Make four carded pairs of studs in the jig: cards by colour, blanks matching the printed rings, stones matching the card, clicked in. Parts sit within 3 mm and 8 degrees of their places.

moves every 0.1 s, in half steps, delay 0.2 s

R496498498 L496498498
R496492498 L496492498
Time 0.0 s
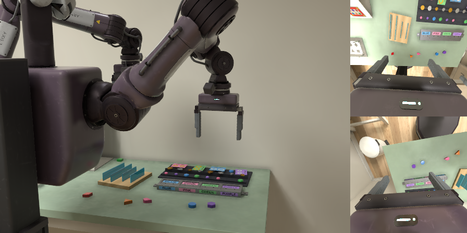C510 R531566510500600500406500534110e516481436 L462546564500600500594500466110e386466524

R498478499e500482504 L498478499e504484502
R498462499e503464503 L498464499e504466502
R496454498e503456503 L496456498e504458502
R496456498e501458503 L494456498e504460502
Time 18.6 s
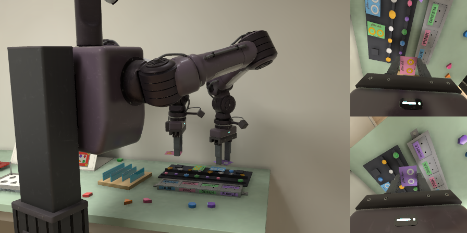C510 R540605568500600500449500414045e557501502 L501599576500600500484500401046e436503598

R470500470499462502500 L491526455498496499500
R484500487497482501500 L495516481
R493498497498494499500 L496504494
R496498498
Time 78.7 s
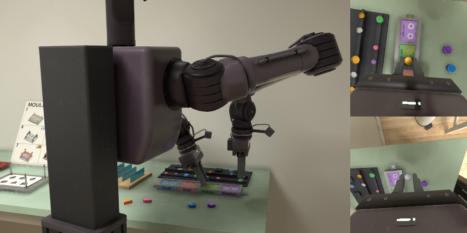C510 R553604534500600500472500404022e588505476 L526619556543590488472500404022e430526586

hold
hold
hold
hold
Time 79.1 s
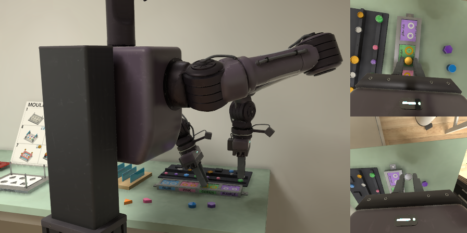C510 R553605534500600500472500404022e588505476 L526620556543590488472500404031e431527586

hold
R498496499 L497486501501500503500
R498492499 L496472500501500507500e516472498
R496486498 L494454499505500519500
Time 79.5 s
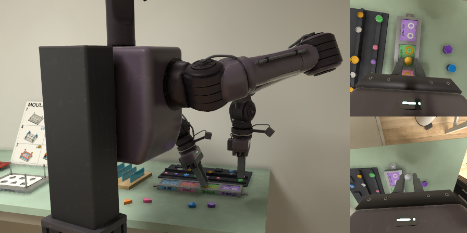C510 R553604534500600500472500404022e588505476 L526619556542590488472500404027e431526586

R491482501 L484442502510500533500
R473482512 L462436512512500542500
R447482527 L438438523513500545500
R421484542 L415450535510500537500
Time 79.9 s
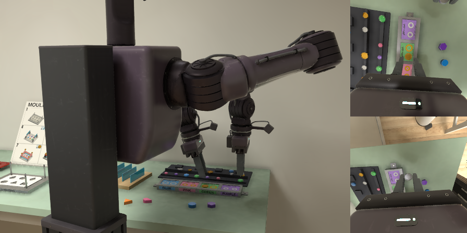C510 R551601535500600500472500404022e587503478 L522607557521598494472500404027e440514583

R401488553e455488594 L397464543508500527500e470446498
R390494557e444492600 L390482544504500515500e439448504
R390498557e437502595 L393494541e415472509
R394500555e432506588 L396498540e402492510
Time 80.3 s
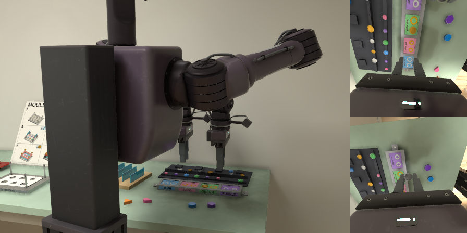C510 R534599544500600500472500404022e581501492 L504599565501600500472500404027e438504582

R396498555e423506582 L398498541e398498504
R398498554e420508575 L403500539e401500497
R405498549e421510562 L409500535e410504492
R431498534 L434498526
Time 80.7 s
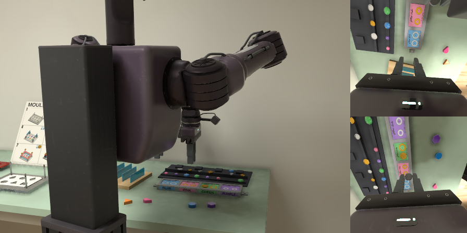C510 R507599559500600499472499404022e561502516 L478599576501600500472500404027e411500583

R459498519 L459500515
R485500509 L482498506
R500500500
hold
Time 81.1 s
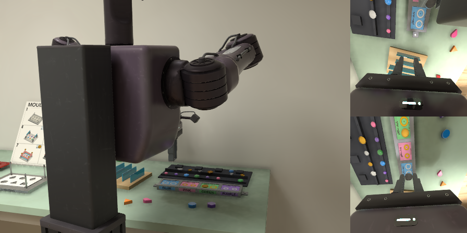C510 R496599565500600500472500404022e551504522 L468599580501600500472500404027e400501582

hold
R499498497
hold
L502500496
